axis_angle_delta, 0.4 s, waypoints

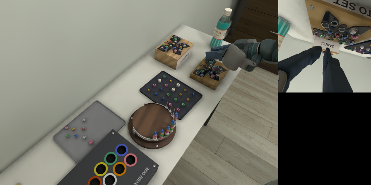R 379 -495 80, 82 -24 -52, 28 96 1, 10. Base. Camera 410 145 565, 25 -58 -78, -92 -39 0

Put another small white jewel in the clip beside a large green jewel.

position: 9.1 11.6 0.0; rotation: 0.12 -0.02 0.99 19.4
base: 0.0 0.0 0.0
